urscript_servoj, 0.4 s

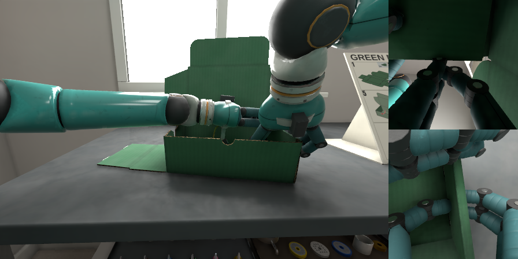R joints 106 56 -83 126 -126 96 10, 502 -144 36, 52 -23 -82, -15 -97 18, 5, tips 0 -10 129, 12 13 131, -12 12 131. L joints 83 37 -61 81 -30 27 6, 558 -145 98, 8 -99 -9, 100 8 -3, 0, tips 0 -16 141, 12 -16 157, -12 -19 157. Torso joints 397. Base. Camera 188 9 155, 97 9 -23, 9 -100 0
servoj([1.8431, 0.9798, -1.4457, 2.1924, -2.1918, 1.6782, 0.1718]) # right
rq_move(244) # right
set_thumb([0.000, -0.010, 0.129]) # right
set_index([0.012, 0.013, 0.131]) # right
set_middle([-0.012, 0.012, 0.131]) # right
servoj([1.4476, 0.6443, -1.0612, 1.4180, -0.5253, 0.4678, 0.1090]) # left
rq_move(255) # left
set_thumb([0.000, -0.016, 0.141]) # left
set_index([0.012, -0.016, 0.157]) # left
set_middle([-0.012, -0.019, 0.157]) # left
set_torso([0.397])
set_base([0.000, 0.000, 0.0000])

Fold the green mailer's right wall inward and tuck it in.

servoj([1.8445, 0.9763, -1.4489, 2.1870, -2.1898, 1.6780, 0.1669]) # right
rq_move(221) # right
set_thumb([0.000, -0.018, 0.128]) # right
set_index([0.012, 0.021, 0.130]) # right
set_middle([-0.012, 0.020, 0.131]) # right
servoj([1.4271, 0.6230, -1.0611, 1.3810, -0.5432, 0.4742, 0.0712]) # left
set_thumb([0.000, -0.035, 0.124]) # left
set_index([0.012, 0.009, 0.150]) # left
set_middle([-0.012, -0.014, 0.157]) # left
set_torso([0.396])
set_base([0.000, 0.000, 0.0002])
